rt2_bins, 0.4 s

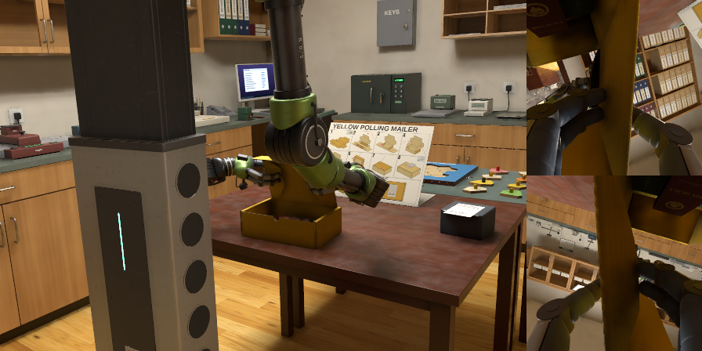R 514 -68 167, 22 96 -20, -92 13 -38, 23, tips 0 -8 145, 12 31 147, -12 33 146. L 515 69 172, 25 -95 -19, 91 17 37, 6, tips 0 7 144, 12 -15 144, -12 -17 145. Base. Camera -783 -707 501, 82 53 -21, 53 -85 -4

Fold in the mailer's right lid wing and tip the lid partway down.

0 109 128 112 105 62 141 255 128 132 127 128 125 127 128 125 127 109 127 112 154 62 112 255 128 128 128 128 128 128 128 128 128 128 128 128
